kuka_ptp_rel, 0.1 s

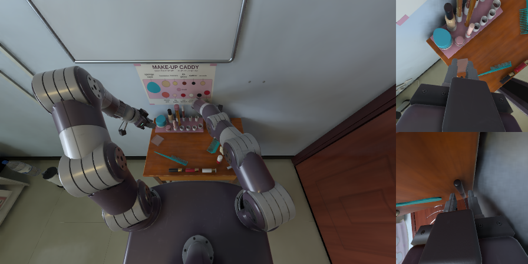R joints -20 81 19 24 134 -76 133, 597 -157 795, 8 -71 -70, 99 0 11, 29. L joints 22 20 27 103 -125 -32 60, 464 248 926, 31 -34 -89, -76 -65 -1, 24. Torso joints 688. Base. Head 0 57. Camera 13 1 1551, 54 0 -84, 0 -100 0

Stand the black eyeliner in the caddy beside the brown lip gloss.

R: PTP_REL {A1 0.27, A2 0.39, A3 -0.15, A4 -0.16, A5 -0.12, A6 0.22, A7 -0.10}
